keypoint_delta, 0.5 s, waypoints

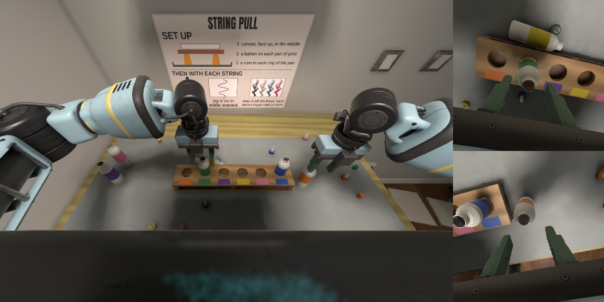R 290 390 256, -1 100 0, 100 1 -1, 51. L -79 395 300, 0 100 1, 100 0 0, 51. Base. Head 0 50. Camera 1407, 0 77 64, 100 0 0

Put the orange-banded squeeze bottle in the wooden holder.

R500500500 L501479500500501499500501499
